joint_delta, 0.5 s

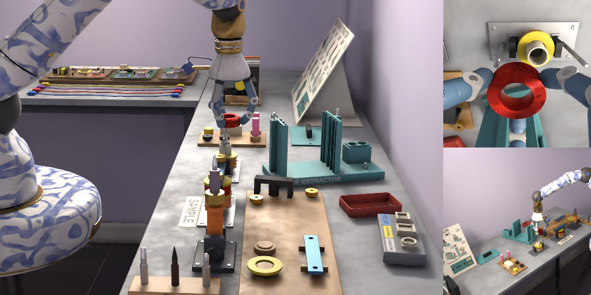R joints -18 39 41 84 -28 66 0, 436 365 139, 1 1 -100, 44 90 1, 46, tips 0 -33 146, 28 16 146, -25 15 147. Torso joints 507. Camera 607 -996 525, -13 94 -31, 99 14 0

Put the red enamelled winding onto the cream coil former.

R447561481473476486536485t500513496i483490493m517492494
